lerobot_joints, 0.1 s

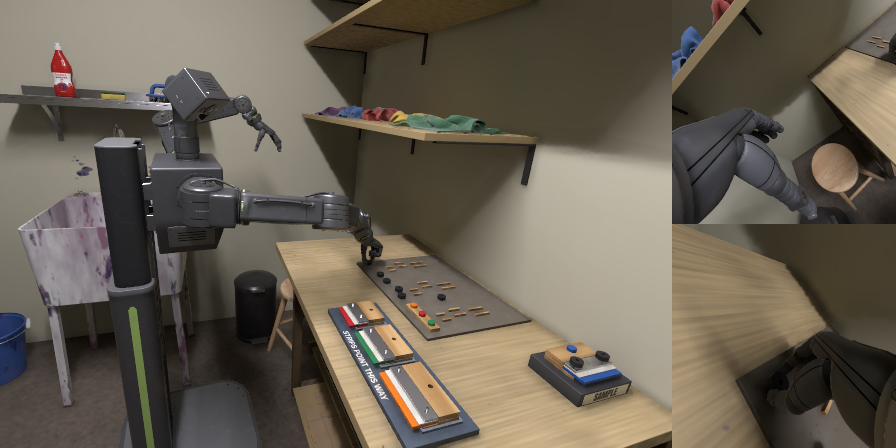R joints 87 14 -110 69 65 -42 52, 647 -9 24, 0 0 -100, 94 34 0, 9, tips 13 24 104, 13 56 105, 5 36 59, -8 34 53, -17 33 48. L joints 38 119 -15 109 115 -70 10, 378 449 372, 0 0 -100, -100 0 0, 81, tips 13 10 103, 18 -89 104, 3 -90 105, -11 -90 102, -24 -88 86. Torso joints 664. Base. Camera 27 -1065 559, 39 87 -31, 92 -40 6
{"right_j1.pos": 87.4, "right_j2.pos": 14.2, "right_j3.pos": -110.3, "right_j4.pos": 68.8, "right_j5.pos": 64.7, "right_j6.pos": -41.8, "right_j7.pos": 52.1, "right_grip.pos": 12, "right_thumb_x.pos": 12.6, "right_thumb_y.pos": 24.0, "right_thumb_z.pos": 104.3, "right_index_x.pos": 13.4, "right_index_y.pos": 55.5, "right_index_z.pos": 105.2, "right_middle_x.pos": 5.1, "right_middle_y.pos": 36.4, "right_middle_z.pos": 59.0, "right_ring_x.pos": -7.9, "right_ring_y.pos": 33.8, "right_ring_z.pos": 52.8, "right_little_x.pos": -17.5, "right_little_y.pos": 33.0, "right_little_z.pos": 47.9, "left_j1.pos": 38.4, "left_j2.pos": 119.2, "left_j3.pos": -14.9, "left_j4.pos": 108.6, "left_j5.pos": 115.1, "left_j6.pos": -69.7, "left_j7.pos": 9.8, "left_grip.pos": 100, "left_thumb_x.pos": 12.6, "left_thumb_y.pos": 10.4, "left_thumb_z.pos": 103.3, "left_index_x.pos": 17.7, "left_index_y.pos": -89.1, "left_index_z.pos": 104.2, "left_middle_x.pos": 3.4, "left_middle_y.pos": -89.6, "left_middle_z.pos": 105.2, "left_ring_x.pos": -10.5, "left_ring_y.pos": -90.1, "left_ring_z.pos": 102.1, "left_little_x.pos": -23.6, "left_little_y.pos": -87.9, "left_little_z.pos": 85.7, "t1.pos": 664.3, "forward.pos": 0.0, "left.pos": 0.0, "turn_left.pos": 0.0}

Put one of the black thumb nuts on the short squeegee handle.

{"right_j1.pos": 87.7, "right_j2.pos": 14.4, "right_j3.pos": -110.2, "right_j4.pos": 69.1, "right_j5.pos": 64.9, "right_j6.pos": -42.0, "right_j7.pos": 52.0, "right_grip.pos": 0, "right_thumb_x.pos": 13.6, "right_thumb_y.pos": 36.4, "right_thumb_z.pos": 100.7, "right_index_x.pos": 15.1, "right_index_y.pos": 41.5, "right_index_z.pos": 101.2, "right_middle_x.pos": 5.1, "right_middle_y.pos": 36.4, "right_middle_z.pos": 57.0, "right_ring_x.pos": -7.9, "right_ring_y.pos": 33.8, "right_ring_z.pos": 50.9, "right_little_x.pos": -17.0, "right_little_y.pos": 33.9, "right_little_z.pos": 46.8, "left_j1.pos": 38.4, "left_j2.pos": 119.2, "left_j3.pos": -14.9, "left_j4.pos": 108.6, "left_j5.pos": 115.1, "left_j6.pos": -69.7, "left_j7.pos": 9.8, "left_grip.pos": 100, "left_thumb_x.pos": 12.6, "left_thumb_y.pos": 10.4, "left_thumb_z.pos": 103.3, "left_index_x.pos": 17.7, "left_index_y.pos": -89.1, "left_index_z.pos": 104.2, "left_middle_x.pos": 3.4, "left_middle_y.pos": -89.6, "left_middle_z.pos": 105.2, "left_ring_x.pos": -10.5, "left_ring_y.pos": -90.1, "left_ring_z.pos": 102.1, "left_little_x.pos": -23.6, "left_little_y.pos": -87.9, "left_little_z.pos": 85.7, "t1.pos": 664.3, "forward.pos": 0.0, "left.pos": 0.0, "turn_left.pos": 0.0}
